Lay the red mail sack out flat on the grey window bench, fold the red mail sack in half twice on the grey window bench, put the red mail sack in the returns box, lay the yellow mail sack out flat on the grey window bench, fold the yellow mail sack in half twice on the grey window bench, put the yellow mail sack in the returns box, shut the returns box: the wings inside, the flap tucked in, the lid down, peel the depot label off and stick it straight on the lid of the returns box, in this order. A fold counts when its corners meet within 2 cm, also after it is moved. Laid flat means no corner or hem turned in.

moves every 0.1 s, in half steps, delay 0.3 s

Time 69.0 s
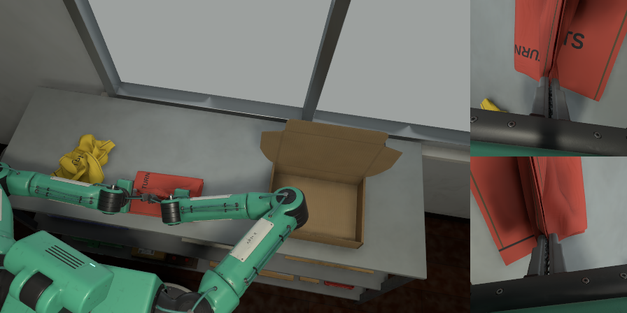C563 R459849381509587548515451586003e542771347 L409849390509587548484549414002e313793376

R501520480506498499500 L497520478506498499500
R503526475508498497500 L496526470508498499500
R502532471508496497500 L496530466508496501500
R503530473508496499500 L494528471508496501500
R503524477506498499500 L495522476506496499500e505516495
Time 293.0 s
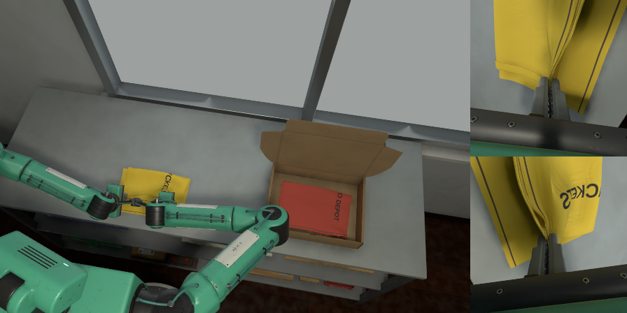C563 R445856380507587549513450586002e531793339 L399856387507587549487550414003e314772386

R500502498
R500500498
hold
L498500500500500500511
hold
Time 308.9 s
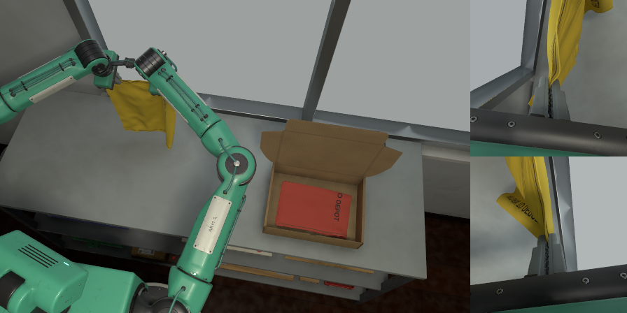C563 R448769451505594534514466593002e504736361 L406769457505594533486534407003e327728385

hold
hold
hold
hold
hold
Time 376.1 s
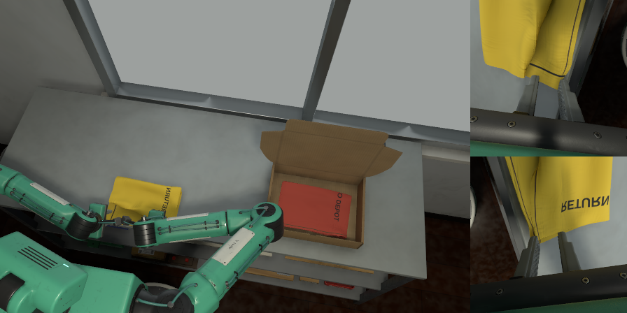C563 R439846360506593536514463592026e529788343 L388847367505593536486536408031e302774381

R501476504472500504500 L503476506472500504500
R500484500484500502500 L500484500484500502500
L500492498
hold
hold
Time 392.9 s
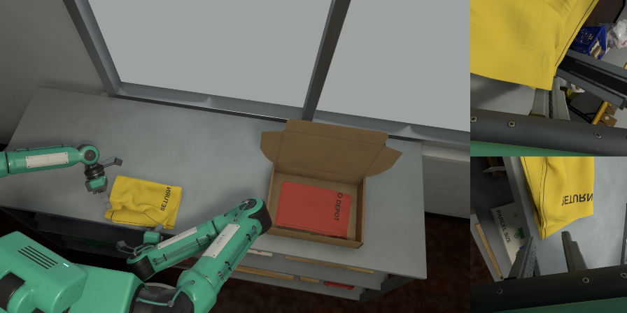C563 R438848352510571570509429570036e517796349 L386854375527567431524426438002e295779377

R500502498502466455500
R499504496502464453500
R499504496504464451500e447464539
R500502498504464451500
R500502498502464453500
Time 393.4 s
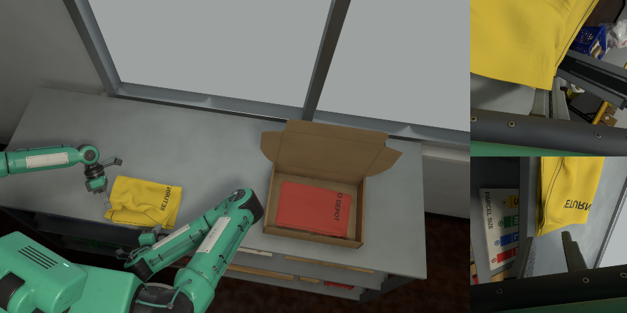C563 R438849352514566574471432567036e506790357 L386854376527567431524426438002e295779377

R501502496502464453500e428450536
R501502496502466455500e412440538
R500502498503468459500e419446529
R500502498502476469500
R501500496501486480500
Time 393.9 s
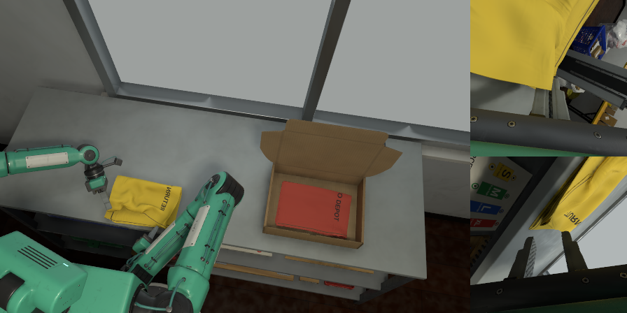C563 R438850352515557581424454546036e487778367 L386854375527567431524426438002e295779377

R503500496501494490500
hold
hold
hold
R500500498501504508500e502496500
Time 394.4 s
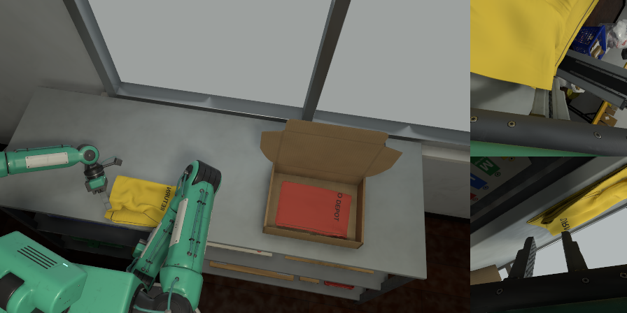C563 R438850352513553584410472532036e478774369 L386854376527567431524426438002e295779377

R498502498500510516497
R496502501502518528500e519510493
R496504502505526538500
R494506503506530546500e539528489
R494506501504532550500
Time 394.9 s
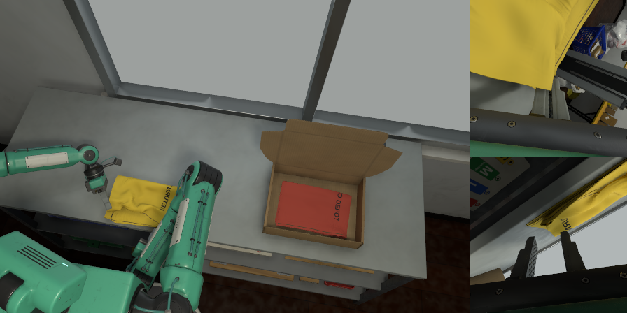C563 R437851352513554583416461539033e480775369 L386854376527567431524426438002e295779377

R494506501504532550500
R494506503506532550496e549538477
R494506503506534550500
R494504503504532550495
R495506505504530548500e541532474
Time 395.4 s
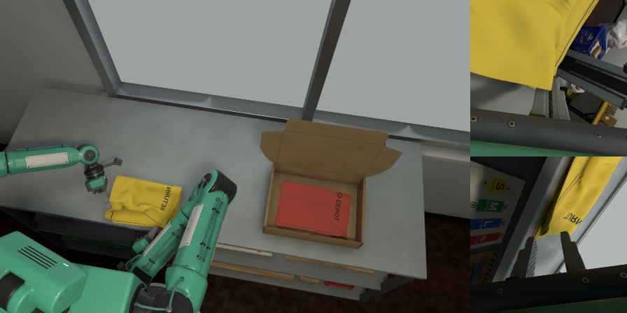C563 R435853353513556582457429555033e492786364 L386854376527567431524426438002e295779377

R495506509505526542500
R498506514504520532500
R501506522503514520500
R504506528501506510500
R506504531
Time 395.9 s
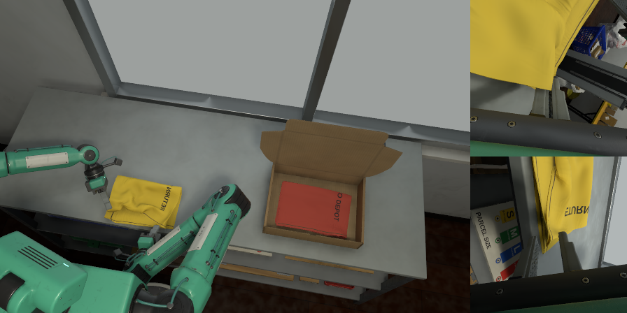C563 R433855356512558581504418558028e502795357 L386854376527567431524426438002e295779377

R506502529
R503502524
R502500518
R503500510
R502500504e501490504
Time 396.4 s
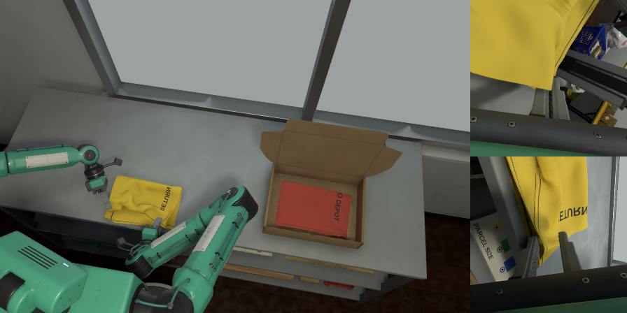C563 R434856364512558581509418557028e507792356 L386854376527567431524426438002e295779377

hold
R500498498
hold
hold
R499500496500500500490
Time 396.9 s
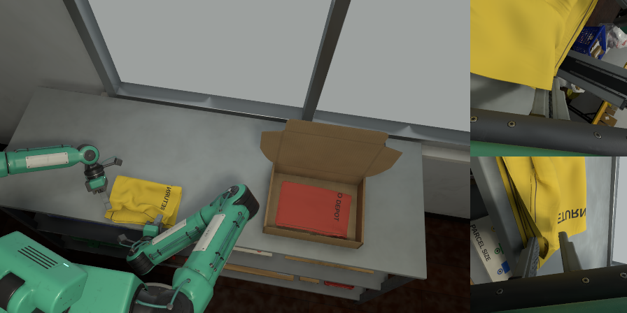C563 R435856366512558581509418557028e507791357 L386854376527567431524426438002e295779377

R499500496500500500482
R501502496
R501502494500500500495
R501502494500500500495
hold
R499500496
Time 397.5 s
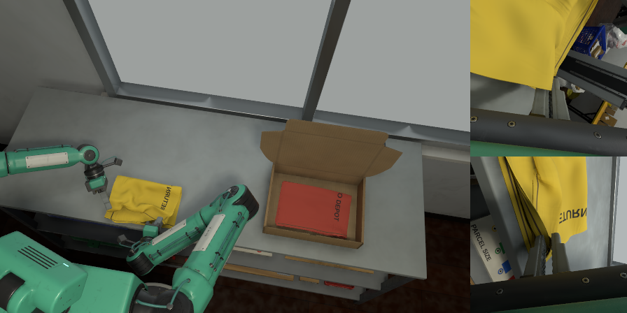C563 R435857365512558581509418557002e507791357 L386854376527567431524426438002e295779377

hold
hold
hold
R506496499 L499498496
R510494499498500500500 L499498492
R516492500496500501500 L496498486
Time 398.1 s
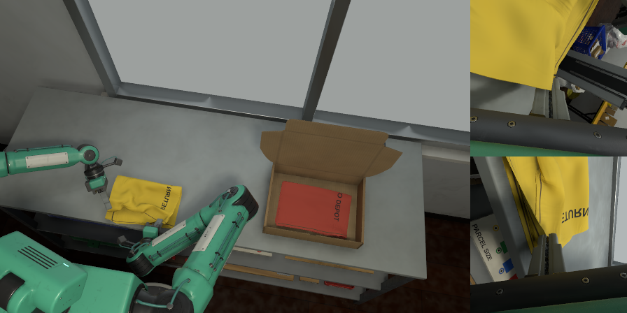C563 R435857365512558581509418557002e506792357 L386854376527567431524426438002e295779377

R522490501494500503500 L494498483
R524488501492500503500 L493498481
R522486499492500501500 L493496481
R518490498 L494496485
R512494498496500501500 L497498490
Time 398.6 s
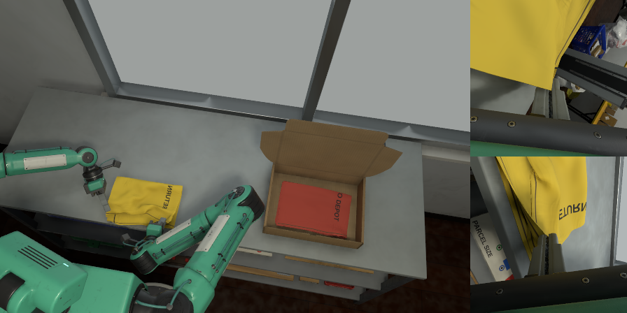C563 R439855365511562578510421561002e513787355 L385854372527567431524426438002e293779375

R506496499
hold
L500498498
hold
hold
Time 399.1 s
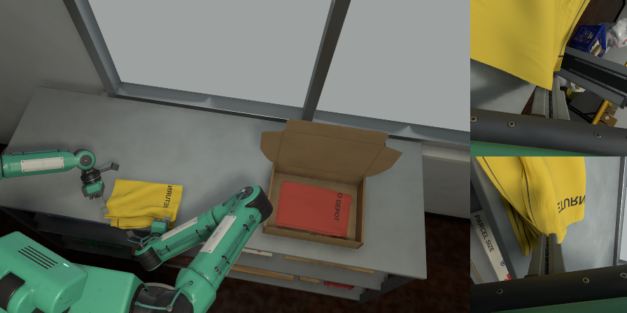C563 R442854365511564576510423564002e517785354 L384854370527567431524426438002e291779375

L500494498496500499500
L498486498492500497500
L496478501485500494500
L494470501481500492500
L492468501479500493500e502504500
L494468503479500493500e504502501
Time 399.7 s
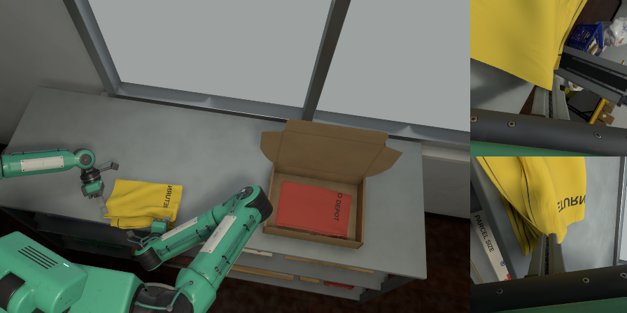C563 R442854365511564576510423563002e517785354 L384852371528563428523423441002e291780374

L496474501483500494500
L498484498489500495500
L498492498
L500496498498500500500
hold
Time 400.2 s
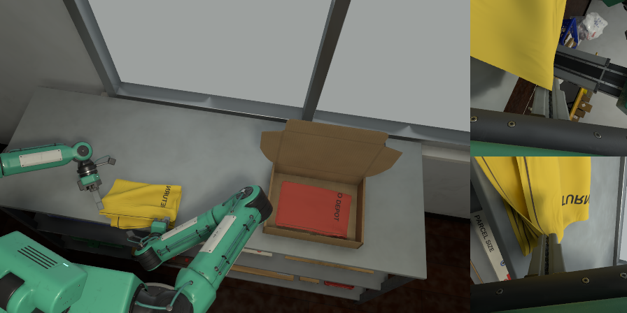C563 R442854365511564576510423563002e517785354 L382845371532548418518412455002e291781374

hold
hold
L498498498
L494498499
L490498499
L488498500
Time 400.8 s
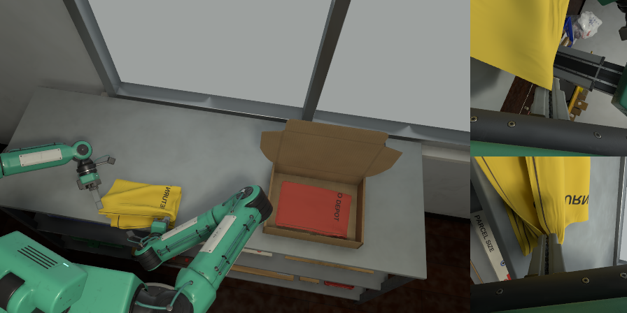C563 R442854365511564576510423563002e517785354 L382844372532547418517412456002e291781374

L500498498
hold
hold
hold
hold
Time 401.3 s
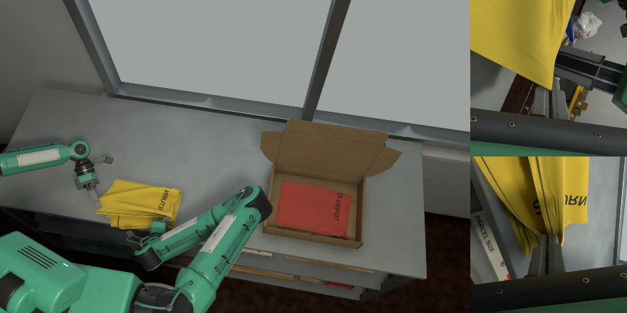C563 R441854365511564576510423563002e517785354 L381844372532547418517412457002e290781373

hold
L501500496
L507506493504500501500
L513512488508500503500
L522522481513500504500
L531532472517500506500
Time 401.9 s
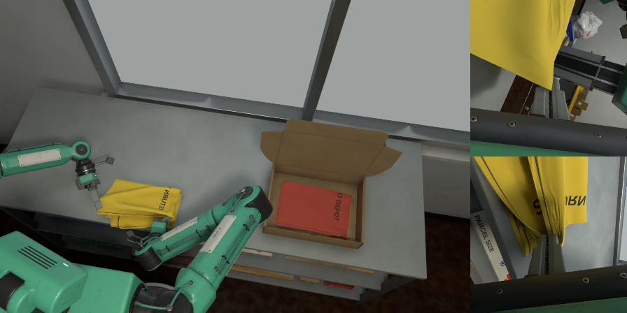C563 R442854365511564576510423564002e517785354 L381845371532548418518412455002e290781373

R500498498 L532534470515500506500
L531530472511500505500
L527526474506500501500
L521522475e515508506
L514514480
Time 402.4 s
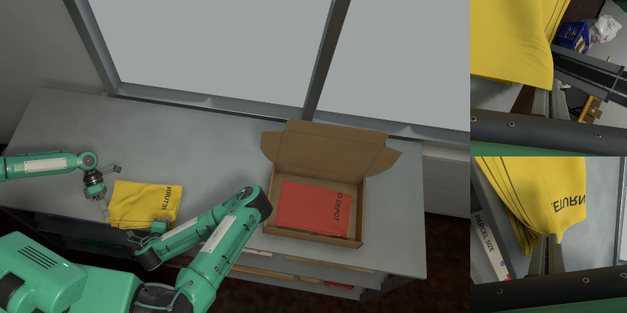C563 R442854365511564576510423563002e517785354 L389853365529559425521419445002e294783375

L509508489
L505504493
hold
hold
hold
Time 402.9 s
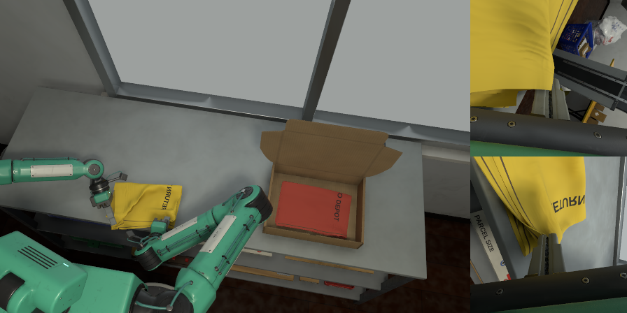C563 R442854365511564576510423563002e517785354 L392857361529560425521420444002e296785376

L500498498502500500511
hold
hold
hold
L498498498
L492498501
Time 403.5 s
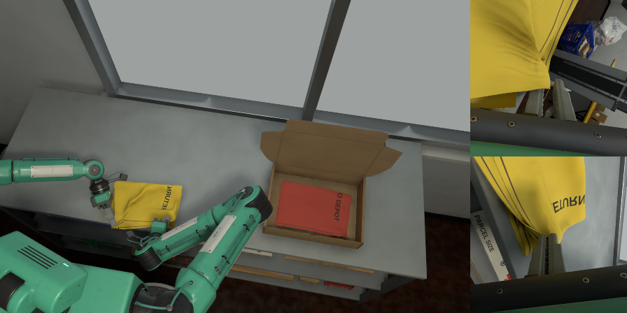C563 R442854365511564576510423563002e517785354 L392857361529560426521420444013e296784376

L484496504
L475496507
L471494508502500502500
L469492506506502501500
L474486503514506502500
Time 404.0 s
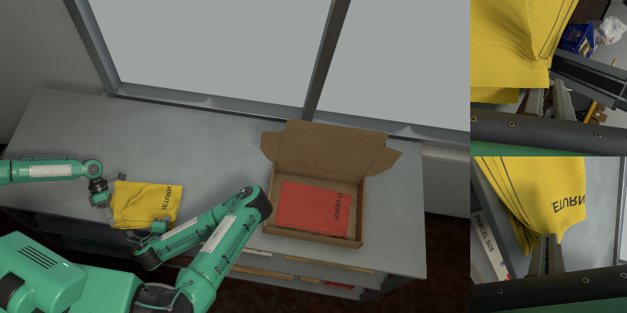C563 R442854365511564576510423563002e517785354 L390857362529560426521420444013e294784375

L482480498527508505500
L487476496535510508505e488452504
L491474493541514509500e489444506
L493474493543514508506e493448505
L493474491545514506500
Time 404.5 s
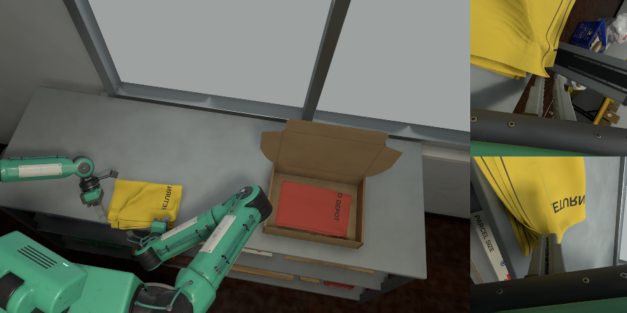C563 R442854365511564576510423563002e517785354 L383854363525571434520430432013e288776373

L493474491545514506505
L497478490543514508500
L503486490543514508503
L508496487545514506500
L514504486545512504500
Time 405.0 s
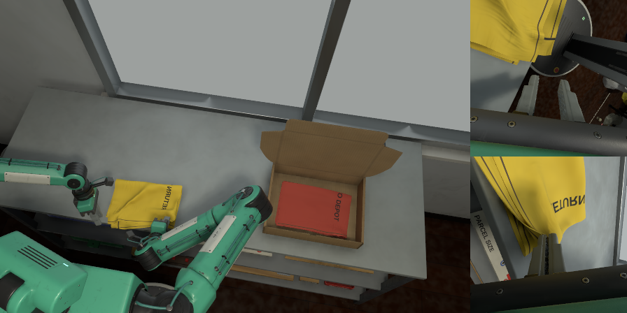C563 R442854365511564576510423563002e517785354 L380847362513594467513465407027e287764374

L516508486547512504500e548506528
L518510486547512502500e558510531
L520510485545510502500e567522532
L520510485545510504500
L520510485547512504500
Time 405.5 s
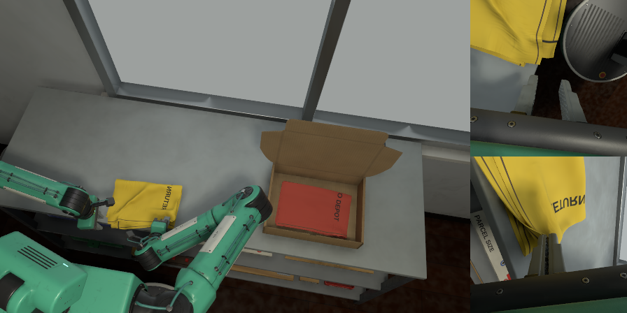C563 R442854365511564576510423563002e517785354 L383848359506599509502508400030e298763381

L518510486545512502500
L518510486543510503500
L515506488536508501500
L511504491526506501500
L505502493514504500500
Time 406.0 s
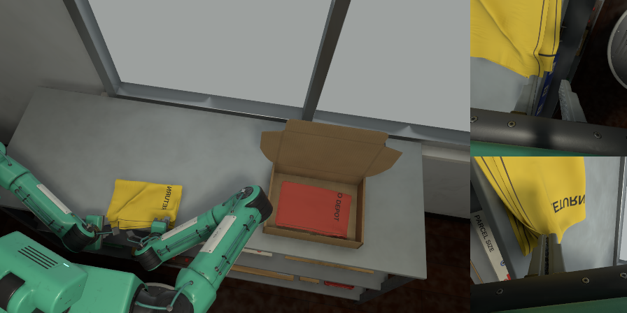C563 R442854365511564576510423564002e517785354 L389851355507588548492548413030e321776387

hold
hold
hold
hold
L500504500
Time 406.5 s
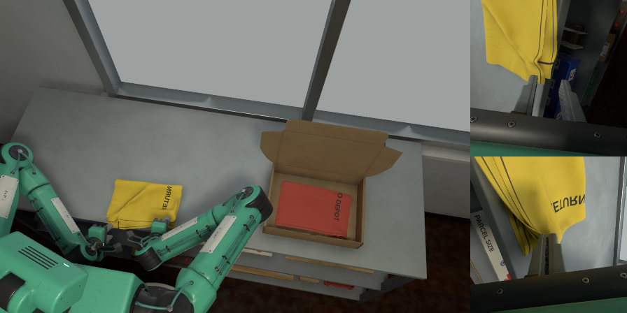C563 R442854365511564576510423563002e517785354 L391852354509579561488562422030e329781388

L501508504e502494500
L499516508
L500524512500500500492
L500528514
L500528514
L500524512
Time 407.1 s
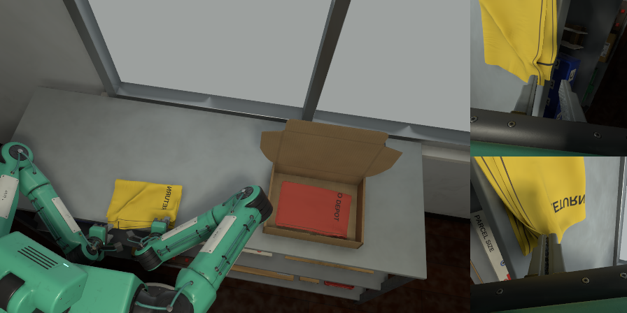C563 R442854365511564576510423563002e517785354 L391854355509579561488562422030e329781387

L499520510
L501514506
L500508502502500500497
hold
L500500498
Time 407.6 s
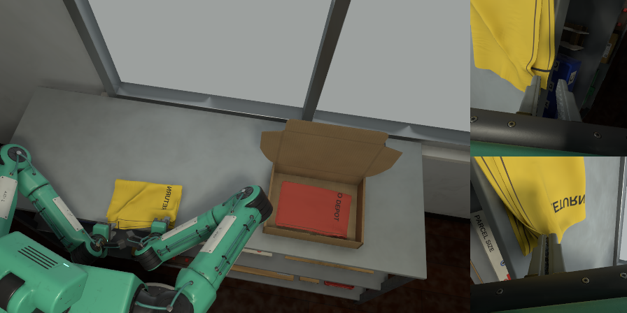C563 R442854365511564576510423563002e517785354 L391861359509579561489562422022e327783387

hold
L500498498500500500481
hold
hold
hold
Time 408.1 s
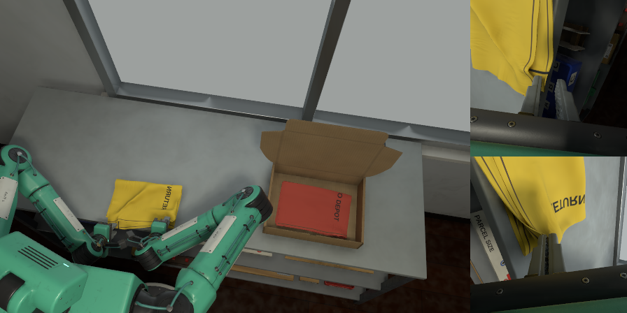C563 R442854365511564576510423563002e517785354 L391862360509578562489562422009e327783387

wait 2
L498496500502500500500
L494494503506500499500
L488490504512500498500
L485488506518500498500e487514496
L483488510520500497500e474524489
L479490513522500497500e466530484
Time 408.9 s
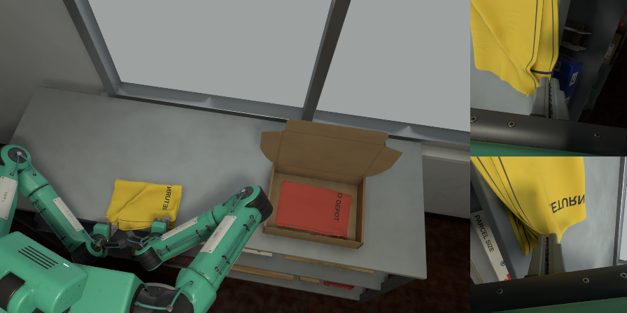C563 R442854365511564576510423563002e517785354 L390861360509577564489564424002e326783387

L481492512522500497500e470526486
L483498512518500498500e476522487
L487500510514500500500e478518489
L489500506510498501500e483516490
Le489508493
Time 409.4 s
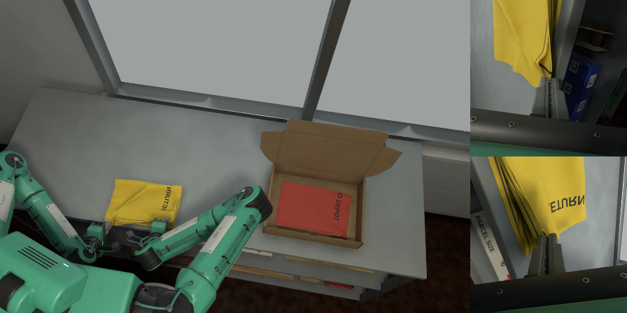C563 R441854365511564576510423564002e516785354 L386859363512564576491577437002e320790383

hold
L494500499
hold
hold
R506502499 L496500502e490504497
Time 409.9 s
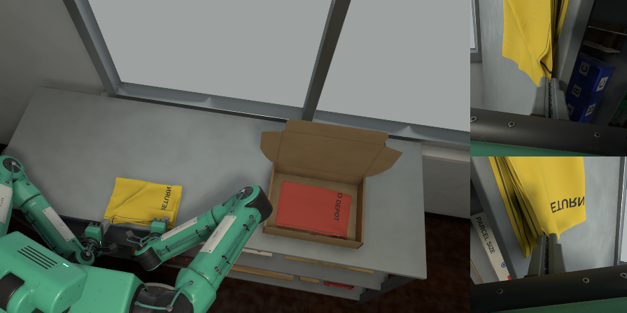C563 R441854365510564576510424564002e516785354 L385859365513559580491581442002e317792382

R508504497 L497498506e483504494
R508508497 L499496510e481504492
R506512497 L502496516e479502493
R505514495 L503498520e479502493
R505514495 L503500522e479500493
R503514496 L501502520e479502493
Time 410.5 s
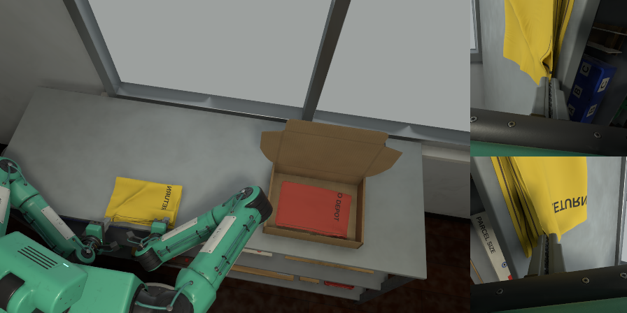C563 R441856365510564576510423564002e516786353 L386858367512559580491581441002e314793380

R503512494 L500502518e479504491
R503508494 L500502512e483508490
R503504496 L499500508e485508490
L497500504e489506493
hold
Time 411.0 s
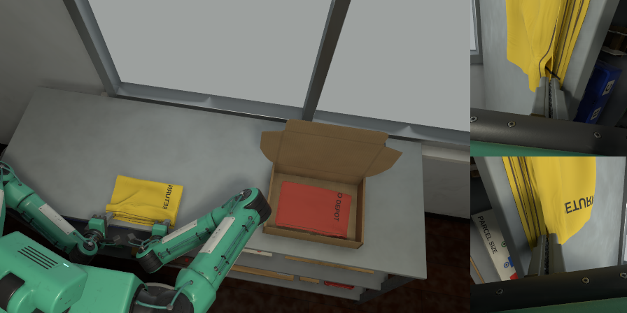C563 R441859364510564576510423563002e516788353 L387859372512559580491581441002e309795378

L498500500
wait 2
R502502498 Le493504495
R500500498500500498505
R496498499 L494498501e489504493
R492498499498500498505
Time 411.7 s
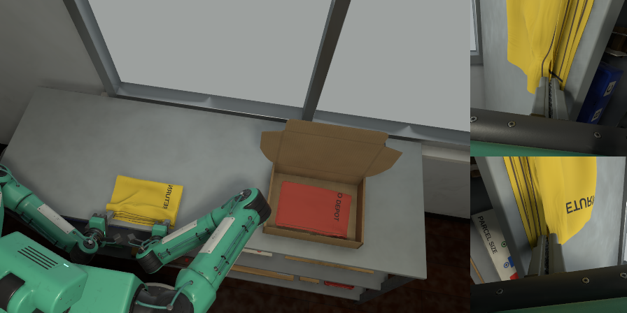C563 R441859364511564576510423563002e516788353 L387859373513559580491581441002e307796377

R492496499 L494498501
R494496499 L496496501502500500510
R496498499 L498496500502500500505
R496498499 L500498498
L500496500
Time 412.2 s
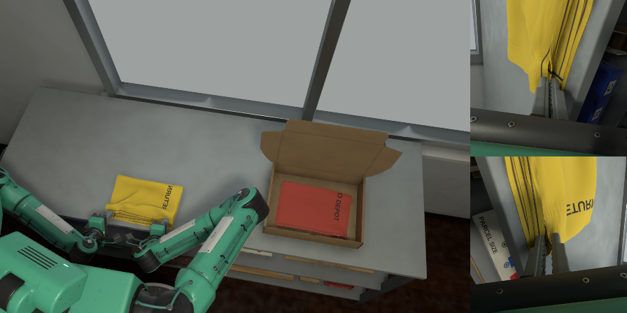C563 R440859365511565576509424564009e514788354 L386859373512559580491581441004e305796376

L500494500500500500510
L500496500
R499498496
hold
L500498498
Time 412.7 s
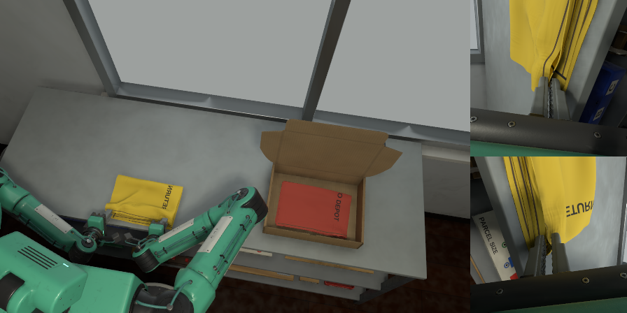C563 R439858365511565576509424564009e513789354 L386858374512559580491581442004e305796376

hold
hold
R499498492 L499496492
R498494486 L498494484
R497490480 L497492476e493518489
R497488474 L496488472498500500500e485526480
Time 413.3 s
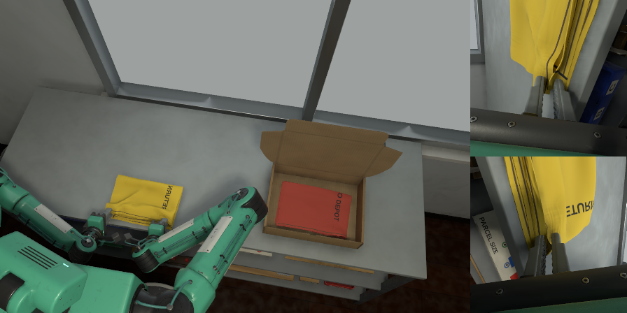C563 R439858364511565576509424564009e513789354 L386858374512559580491581442014e305796376

R496486472498500500500 L494486472494500503500e486518484
R497480474492500501500 L495480474488500504500e489500495
R499474478484500502500 L493474477480498503500e486482502
R504468481478500503500 L493470479472498504500
R504472485480502503500 L494472483474500503500
